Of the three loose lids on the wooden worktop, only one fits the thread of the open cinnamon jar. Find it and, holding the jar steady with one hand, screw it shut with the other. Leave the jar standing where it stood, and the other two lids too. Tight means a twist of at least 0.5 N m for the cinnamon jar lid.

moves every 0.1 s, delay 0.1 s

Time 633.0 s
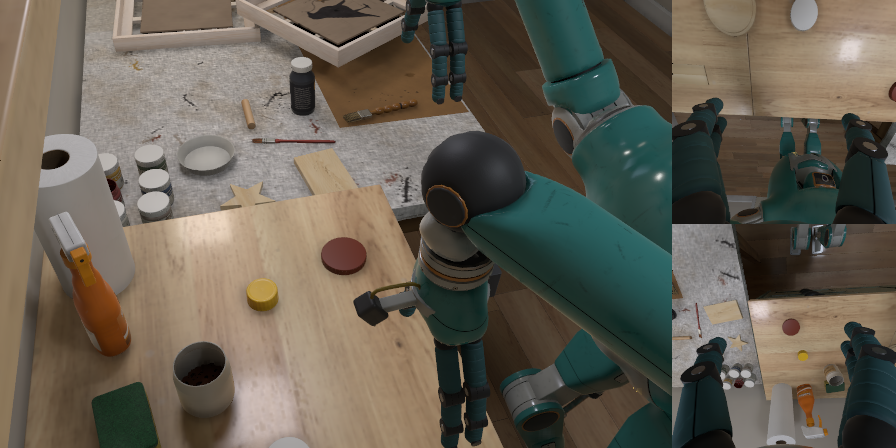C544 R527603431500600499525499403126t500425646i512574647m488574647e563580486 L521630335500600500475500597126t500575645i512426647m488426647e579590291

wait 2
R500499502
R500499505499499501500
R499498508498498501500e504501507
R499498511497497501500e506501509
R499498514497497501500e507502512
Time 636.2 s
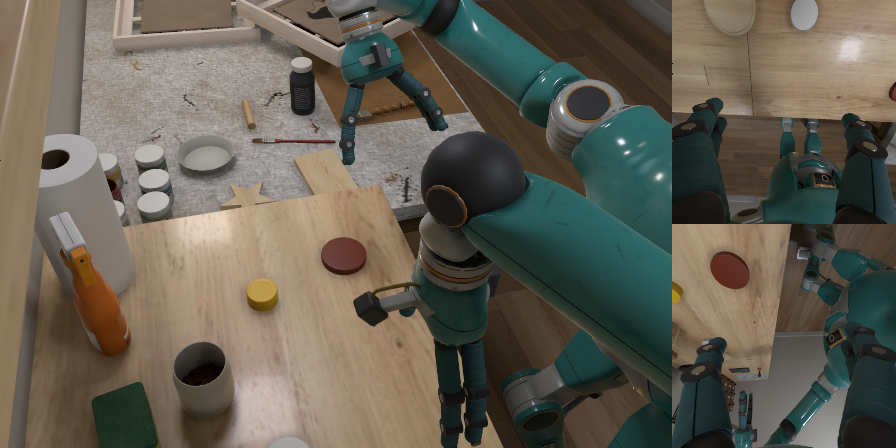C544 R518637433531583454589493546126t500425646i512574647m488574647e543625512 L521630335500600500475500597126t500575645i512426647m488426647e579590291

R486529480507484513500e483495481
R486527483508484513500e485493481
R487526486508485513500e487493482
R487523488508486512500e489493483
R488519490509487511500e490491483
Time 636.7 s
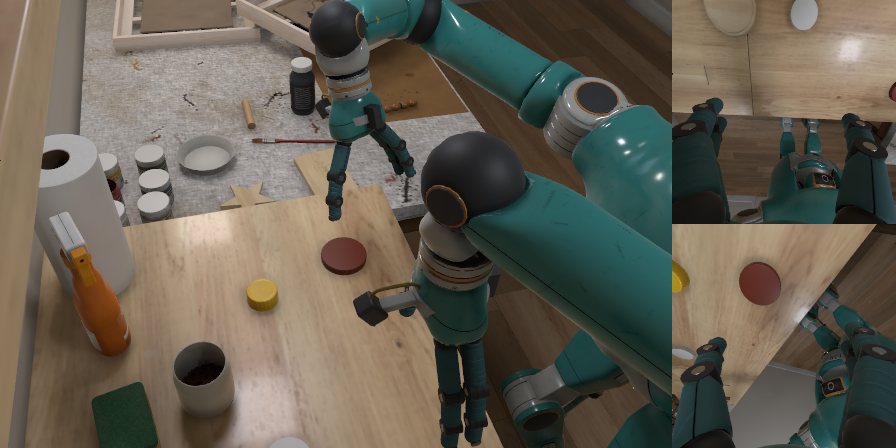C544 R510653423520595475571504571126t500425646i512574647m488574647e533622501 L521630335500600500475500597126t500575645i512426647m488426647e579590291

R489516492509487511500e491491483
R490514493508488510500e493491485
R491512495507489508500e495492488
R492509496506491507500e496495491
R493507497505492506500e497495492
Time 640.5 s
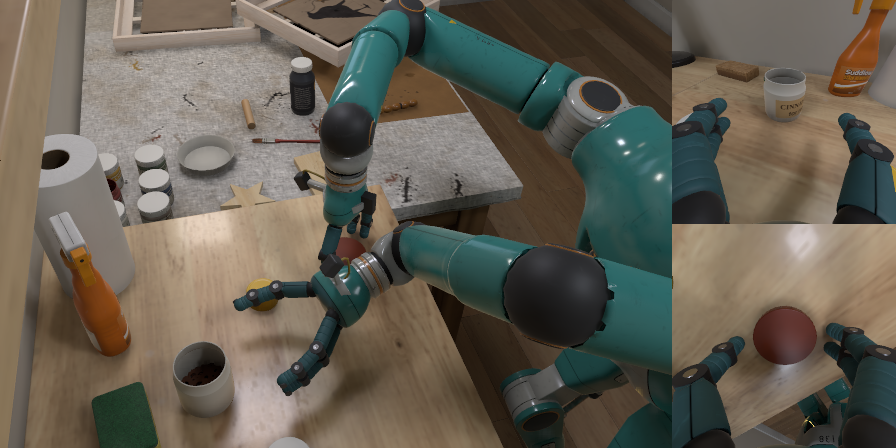C544 R501680418500600500544500590087t500448646i512552646m488552646e525622489 L475669369416524452451500587124t500571646i512430646m488430646e548611341

R500505500i500494500m500494500
R500500500i500494500m500494500
Rt500502500i500494501m500494501
Rt500504500i500494501m500494501
Rt500504500i500495500m500495500
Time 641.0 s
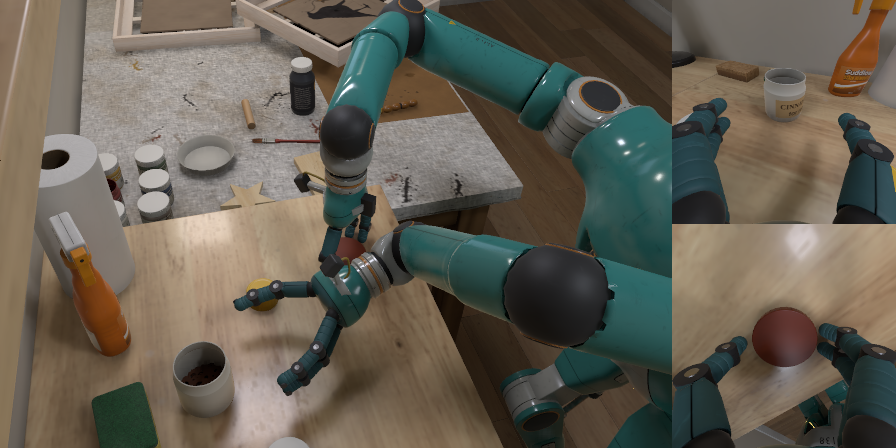C544 R501681418500600500544500590078t500450646i512545646m488545646e525622489 L475669369416524452451500587124t500571646i512430646m488430646e548611341

Rt500504500i500495500m500495500
Rt500503500i500495500m500495500
Rt500504500i500495500m500495500
R500500500t500499500i500499500m500495500
Rt500504500i500498500m500498500
Rt500509499i500495499m500495499
Rt500513499i500492499m500493499
Rm500492499
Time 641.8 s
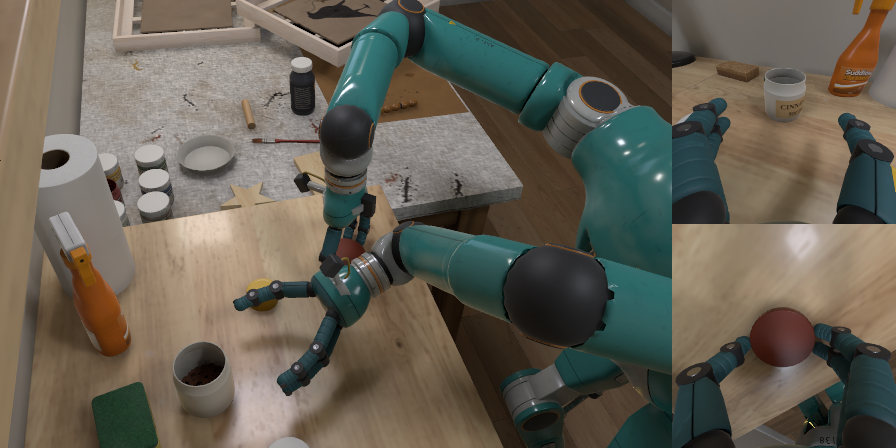C544 R501681418500600500544500590067t500455645i512540646m488539646e525622489 L475669369416524452451500587124t500571646i512430646m488430646e548611341

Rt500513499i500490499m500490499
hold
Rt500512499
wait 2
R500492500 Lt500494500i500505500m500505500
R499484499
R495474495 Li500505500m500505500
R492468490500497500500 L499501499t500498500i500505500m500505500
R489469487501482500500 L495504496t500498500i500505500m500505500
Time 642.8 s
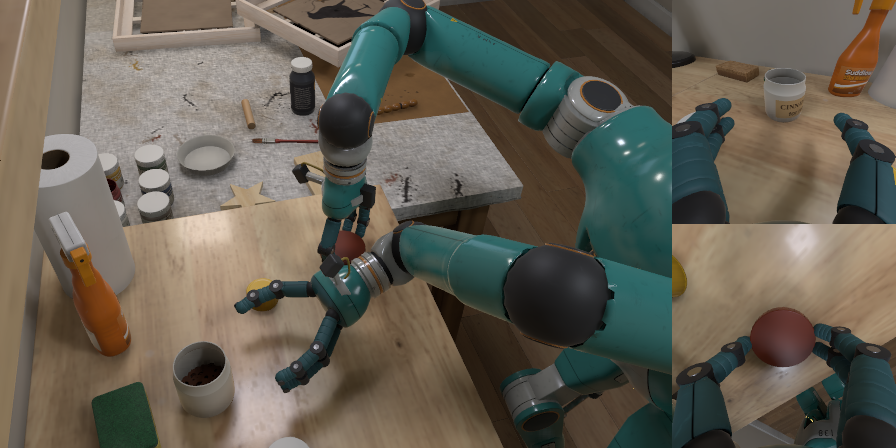C544 R500674417500600500544500590067t500456645i512539646m488539646e525620488 L475669369416524452451500587113t500566646i512435647m488435647e548611341

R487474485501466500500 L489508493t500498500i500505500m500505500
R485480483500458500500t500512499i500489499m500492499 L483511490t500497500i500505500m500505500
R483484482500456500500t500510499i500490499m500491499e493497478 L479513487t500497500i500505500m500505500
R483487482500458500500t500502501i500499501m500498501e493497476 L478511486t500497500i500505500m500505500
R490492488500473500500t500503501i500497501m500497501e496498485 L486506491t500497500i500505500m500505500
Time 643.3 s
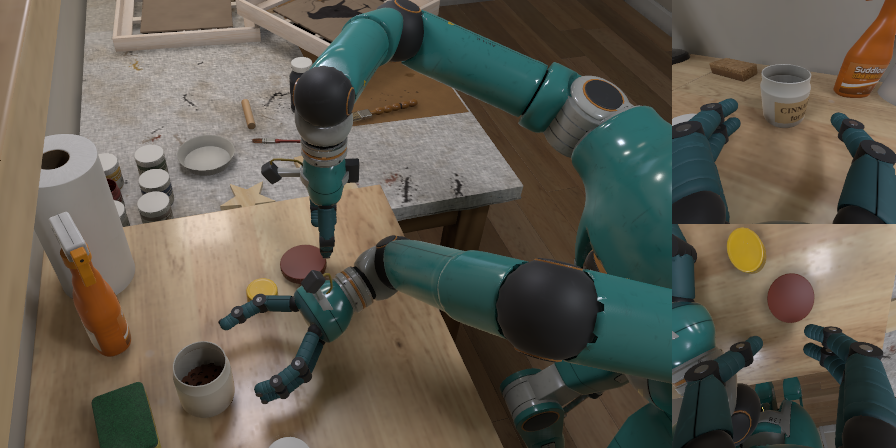C544 R492661409500600500486500599043t500469644i512529645m488528645e521617476 L468674365416524452451500587102t500562646i512443647m488443647e546616340

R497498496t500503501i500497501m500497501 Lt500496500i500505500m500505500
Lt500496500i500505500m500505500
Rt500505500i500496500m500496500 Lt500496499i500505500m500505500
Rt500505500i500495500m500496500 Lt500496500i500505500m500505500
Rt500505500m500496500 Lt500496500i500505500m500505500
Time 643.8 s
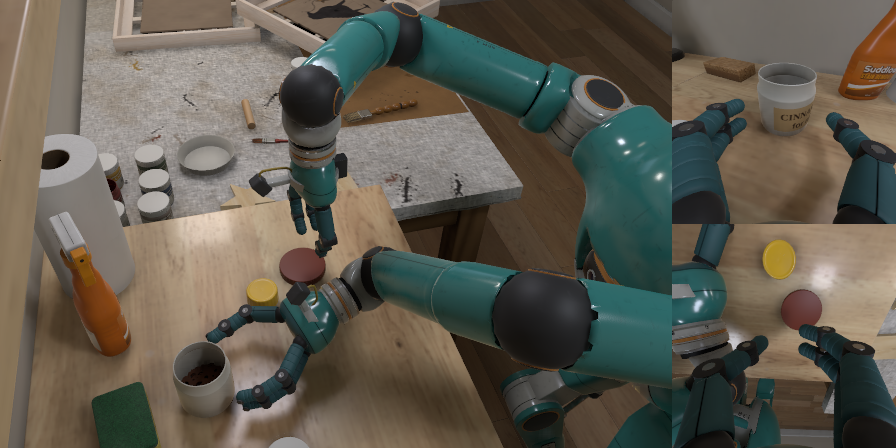C544 R490659406500600500463500593032t500474645i512524646m488523646e520617472 L464675363416524452451500587089t500556646i512450646m488450646e546618339

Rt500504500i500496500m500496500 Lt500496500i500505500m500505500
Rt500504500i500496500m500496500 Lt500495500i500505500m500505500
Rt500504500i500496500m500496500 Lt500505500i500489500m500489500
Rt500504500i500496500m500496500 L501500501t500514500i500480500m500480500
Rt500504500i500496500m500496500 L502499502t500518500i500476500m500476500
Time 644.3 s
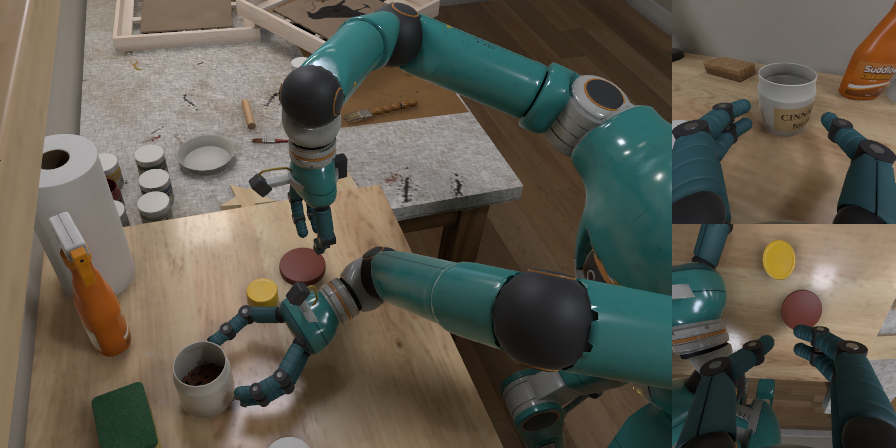C544 R490659406500600500463500593020t500481645i512518646m488518646e520617472 L464675363416524452451500587080t500552646i512454647m488454647e546617339

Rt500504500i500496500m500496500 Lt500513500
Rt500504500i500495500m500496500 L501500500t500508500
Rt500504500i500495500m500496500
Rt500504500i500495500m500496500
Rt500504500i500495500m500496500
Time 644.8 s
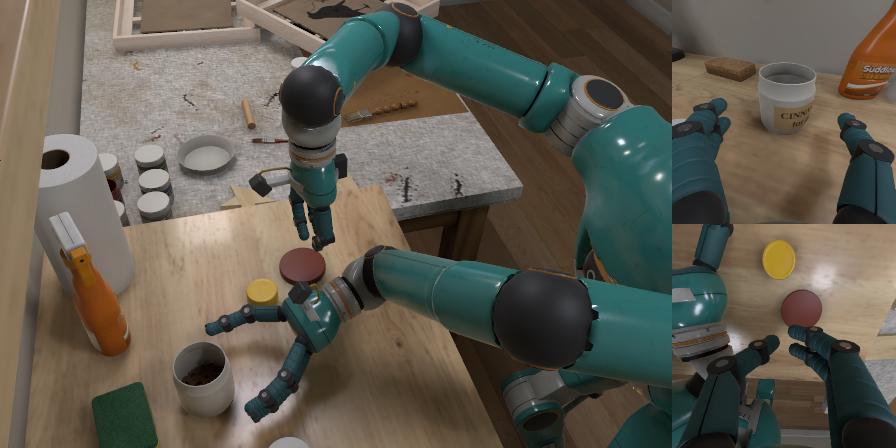C544 R490659406500600500463500593008t500487645i512512646m488512646e520617473 L465675363416524452451500587123t500571646i512430647m488430647e546617339

Rt500504500i500495500m500496500
R499500501500499500500t500492500i500509500m500508500 L498501499t500494500i500505500m500505500
R497501503500498500500t500482500i500518500m500517500 L495502497t500495500
R495502505500497500500t500475500i500525500m500525500 L492503495t500496500i500505500m500505500
R495502506500496500500t500473500i500528500m500527500 L489504493t500498500i500505500m500505500
